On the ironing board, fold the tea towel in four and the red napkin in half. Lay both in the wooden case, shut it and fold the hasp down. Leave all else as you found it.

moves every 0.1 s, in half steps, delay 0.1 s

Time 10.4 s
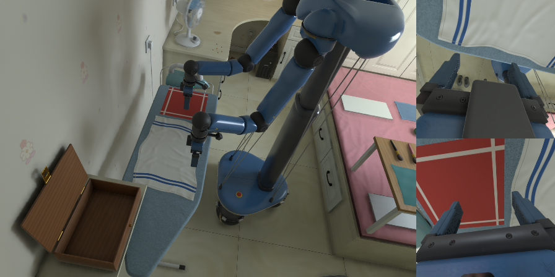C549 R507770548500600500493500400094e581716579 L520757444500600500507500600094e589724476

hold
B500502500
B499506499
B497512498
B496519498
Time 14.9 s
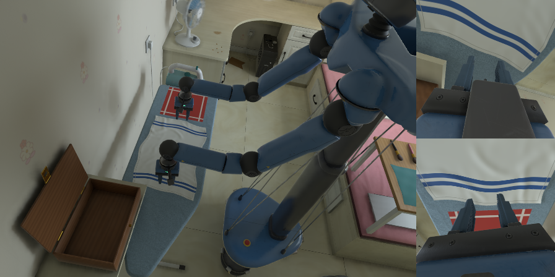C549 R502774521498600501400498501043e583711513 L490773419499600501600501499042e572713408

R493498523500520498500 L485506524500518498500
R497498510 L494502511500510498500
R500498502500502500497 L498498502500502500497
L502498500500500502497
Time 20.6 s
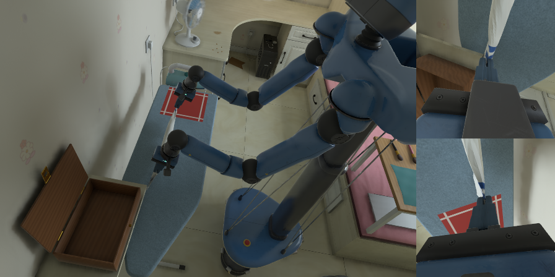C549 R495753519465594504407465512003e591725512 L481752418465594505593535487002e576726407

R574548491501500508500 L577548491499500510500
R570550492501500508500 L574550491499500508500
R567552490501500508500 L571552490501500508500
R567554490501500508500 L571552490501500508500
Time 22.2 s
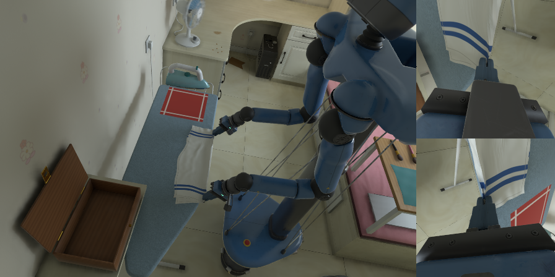C549 R548790511440580507421440511003e663734510 L536790411441580508579560489002e650733400

hold
hold
hold
hold
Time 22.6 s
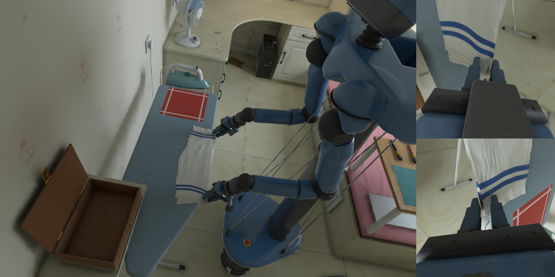C549 R549790511440580507421440511022e664734510 L537790410441580508579560489022e651733400

hold
hold
hold
R504474497499502496500 L502476500499500496500
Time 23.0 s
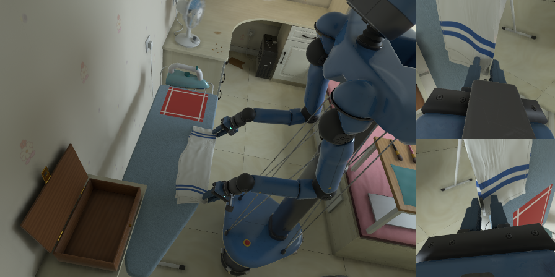C549 R549790511440580507421440511022e664734510 L537790411441580508579560489022e651733400

R510452499501502492503 L503454504499498492503
R505448509501500492500 L499450520503490490500
R496454525499500492506 L496456543508480487510
R484460545499500492500 L490466572514468484500
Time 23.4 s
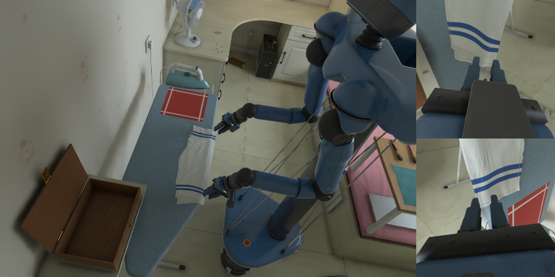C549 R551782512444582508418443511022e663734510 L537782412444583507582556491025e649734399

R474466560499500490510 L482476596517458481508
R469470567499500490500 L479478608519452479500
R468470571499500492505 L480476614521450479508
R468470571501500492500 L483478618523450478500
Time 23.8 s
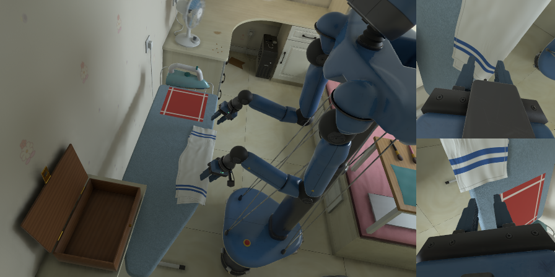C549 R546774523449586507415449512032e653736506 L534776431455589502587544523040e632737397

R468470569501500490503 L485480617523450476506
R467472567499500490500 L489486617521450477500
R465474566499502492500 L493494618517450479500
R463478564499502492500 L497502618510452482500
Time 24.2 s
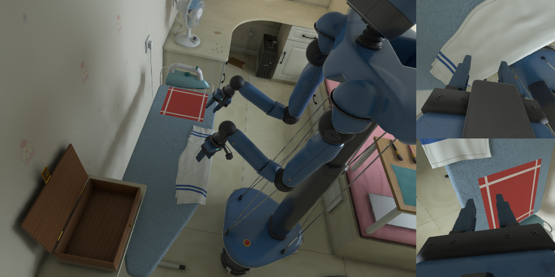C549 R539768539455589506412455512040e637738509 L531772457469595502576524560054e611737410

R463482562501500492500 L501508615504454483500
R462484560501500494500 L507516614502456484500
R460486558499500494500 L511520614502456484500
R460486556499500494500 L510522612502458486500
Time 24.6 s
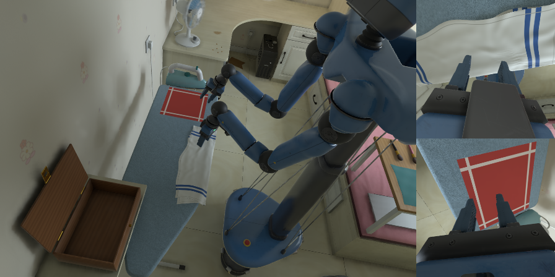C549 R530764553460592506409460512040e621736516 L531774483482598496552513584054e596730429

R461488552499500494500 L510522608502460488500
R468490545 L508520594502464488500
R473492536499500496500 L507516578503470490500
R480494527 L506510556503478492500
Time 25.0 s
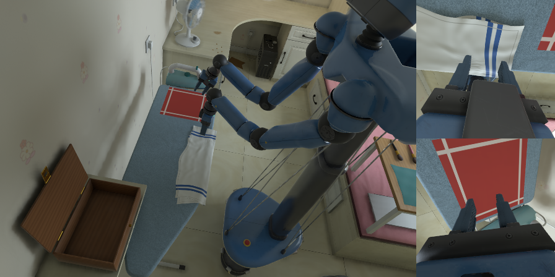C549 R522761564464593505408464513040e609732525 L533779506494600492525509596054e586717448

R486494518502500498500 L503508536501484496500
L501504518502492498500
R500496500
hold
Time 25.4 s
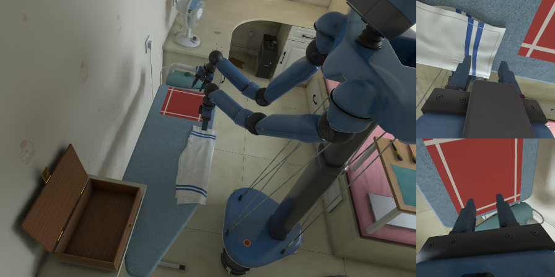C549 R518761569466594505407466513040e604730528 L534781515499600492513508599054e581707457

hold
R500500500
hold
L502510500
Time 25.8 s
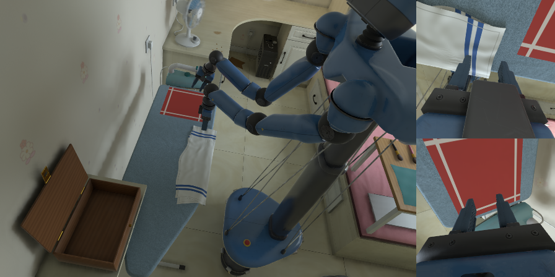C549 R518760569466594505407466512040e604730528 L534781515499600493513507599054e581707457

L506526497
L506534497
L506534497
L502528498
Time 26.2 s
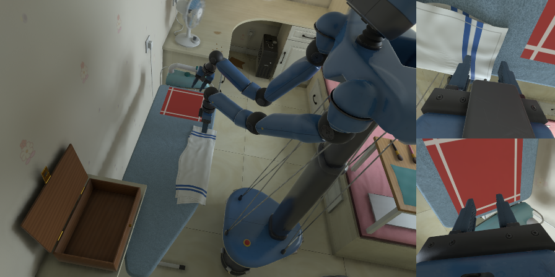C549 R518760569466594505407466512040e604730528 L535786515499600493514507599054e581707457

L500526500
L500518500
hold
hold
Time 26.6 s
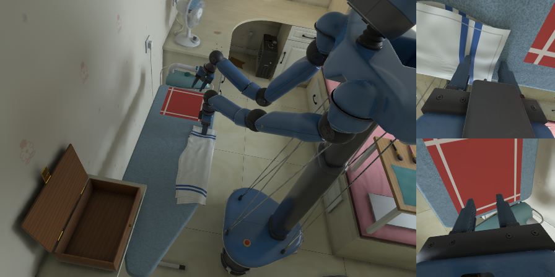C549 R519760569466594505407466512040e604730528 L535790515499600493514507599054e580704459

hold
L502508498498500500492
L501506492
L500504484
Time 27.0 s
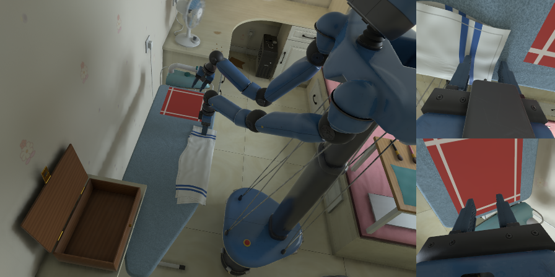C549 R519760569466594505407466512040e604730528 L535790515499600494514506599054e580705458

L499504480
L499504478
L499504476498500500492
L499504476
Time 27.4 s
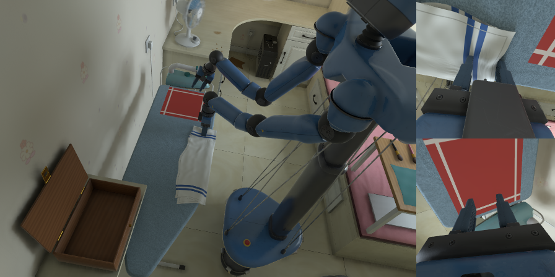C549 R519761569466594505407466513040e604730528 L535790512499600494514506599040e582709455

L497504478496500501492
L497504482
L498504488498500500492
L499506492
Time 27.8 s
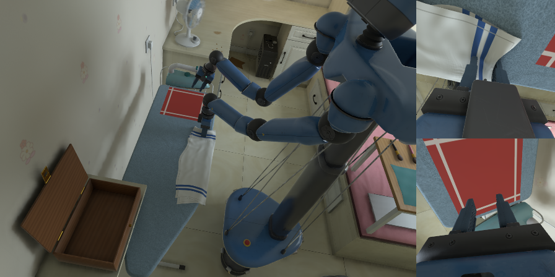C549 R519760569466594505407466513040e604730528 L534790509499600494514506599025e582712452

L499506494498500500492
hold
L501506496498500500493
hold
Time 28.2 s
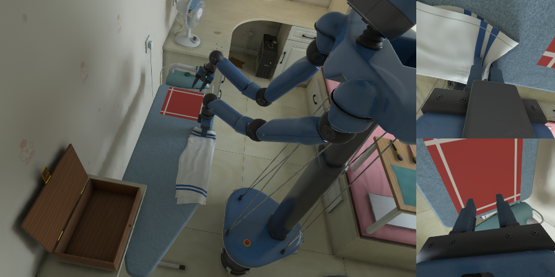C549 R519760569466594505407466512040e604730528 L534790508499600493513507599012e582712452

L500506500500500500496
L500504500
L502504500500500500497
hold
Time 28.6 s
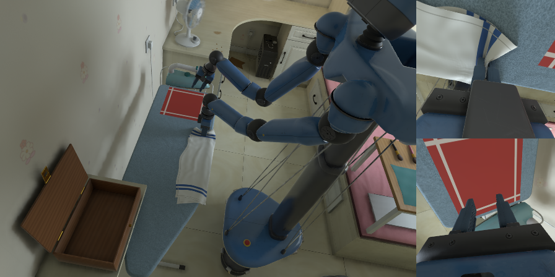C549 R519760569466594505407466512040e604730528 L534790508499600493513507599007e583712452

hold
hold
L502504500502500500497
hold
hold
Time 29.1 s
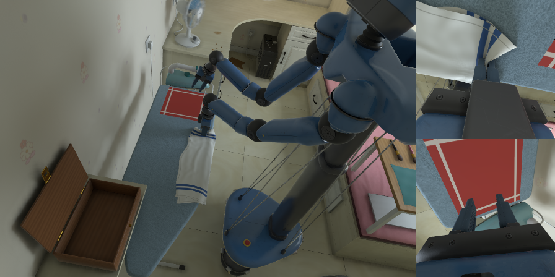C549 R519760569466594505407466512040e604730528 L534790508499600493513507599006e583713451

L501478492502500500500
L500450484506500499500
L496432474508500497500
L495420464508500499500
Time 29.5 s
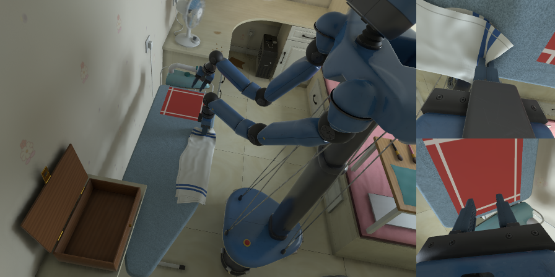C549 R518761569466594505407466513040e604730528 L534785506499600495513505599004e585716448

L494420448513500506497
L494426434516500512500
L490430419516500514500
L488436407518498516500
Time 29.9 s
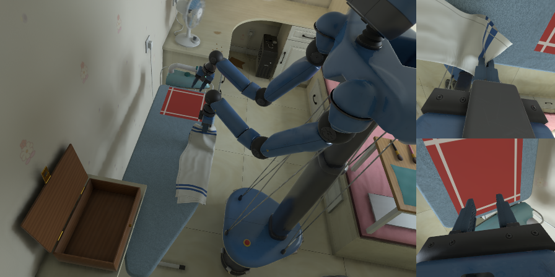C549 R518760569466594505407466512040e604730528 L532769496495600505513496599004e590725436

L487452397518498514500
L486468391517500508500
L486484389516500502500
L486500389516500500500
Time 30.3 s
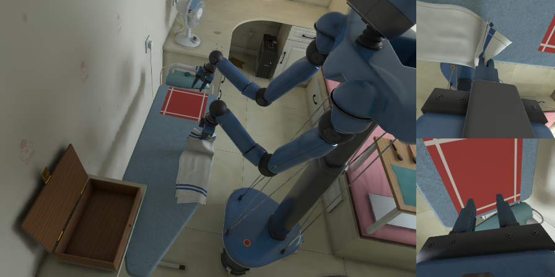C549 R518760569466594505407466512040e604730528 L529758474486597518514483598004e597733420

L486512391516500498500
L487520395514500498500
L488528405509500495500
L490534417506502489500
